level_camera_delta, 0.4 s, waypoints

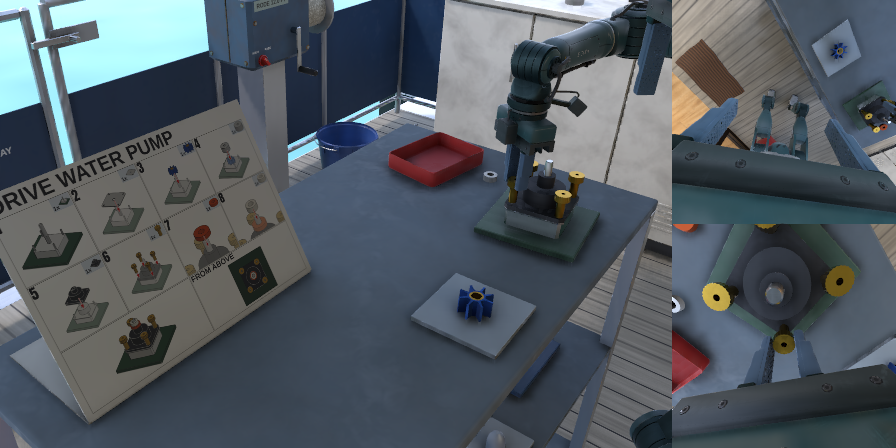R 318 545 1029, 0 100 0, 32 0 -95, 26. L 335 242 614, 0 100 0, -9 0 100, 110. Base. Camera 1510, 0 53 85, 100 -1 0

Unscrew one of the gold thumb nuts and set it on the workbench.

R500500500500576500512 L500500500 B500500500
